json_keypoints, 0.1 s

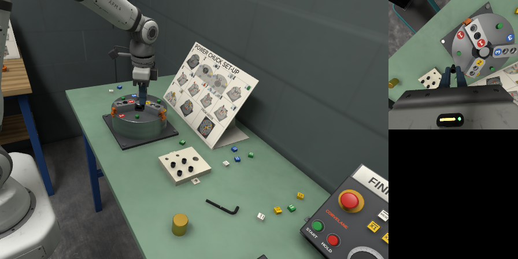R 512 113 1043, 0 -1 -100, 57 82 -1, 13. Base. Camera 146 -556 1474, 55 60 -58, 79 -61 12
{"arm": {"points": [512.0, 114.5, 1163.1, 502.9, 99.7, 1043.2, 522.1, 127.1, 1043.0]}, "base": [0.0, 0.0, 0.000]}

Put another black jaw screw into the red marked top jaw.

{"arm": {"points": [493.6, 161.9, 1174.9, 492.3, 152.4, 1054.9, 496.2, 172.0, 1054.9]}, "base": [-0.1, 0.0, 0.000]}
